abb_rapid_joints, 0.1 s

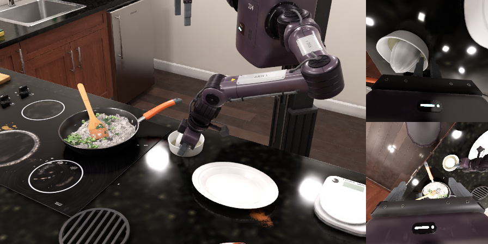R joints 148 9 -103 95 -84 56 172, 376 17 396, 0 0 -100, 0 100 0, 110. L joints 75 78 -96 118 -47 -6 96, 438 249 29, 27 -34 -90, 49 85 -17, 16. Torso joints 812. Camera 740 1345 807, -23 -83 -51, -96 26 0
T_ROB_R: MoveAbsJ [147.7,9.0,-102.9,94.8,-83.5,56.2,172.3], vmax, fine, tool0;
T_ROB_R: g_MoveTo 110.0;
T_ROB_L: MoveAbsJ [74.5,78.3,-96.4,117.9,-47.0,-6.0,95.8], vmax, fine, tool0;
T_ROB_L: g_MoveTo 15.8;
Set_torso [812.2];

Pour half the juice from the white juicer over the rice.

T_ROB_L: MoveAbsJ [74.6,78.2,-96.3,117.8,-47.0,-5.9,95.8], vmax, fine, tool0;
T_ROB_L: g_MoveTo 0.0;
